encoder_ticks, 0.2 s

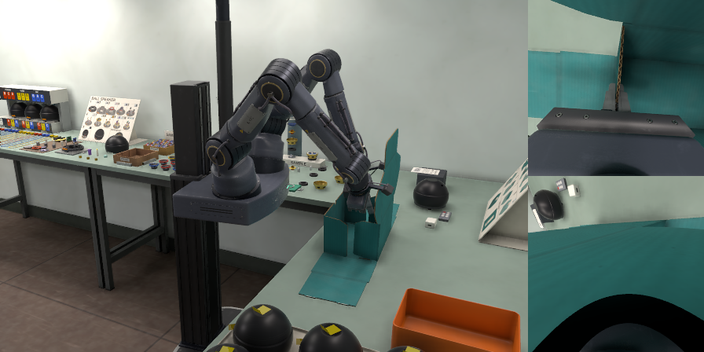R joints 19 40 13 105 20 36 -20, 467 -123 937, 6 64 -77, -8 -76 -64, 0. L joints -38 59 -33 115 -53 -6 67, 474 105 846, 36 -3 -93, -10 -100 0, 2. Torso joints 574. Base. Camera 600 -1501 1475, -30 91 -30, 95 31 -1
2269,2508,2199,3242,2271,2462,1820,0,1620,2722,1667,3351,1447,1985,2805,2,574,0,0,2048

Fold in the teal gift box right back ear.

2266,2515,2199,3240,2272,2457,1821,0,1619,2732,1665,3347,1450,1982,2806,0,574,0,0,2048
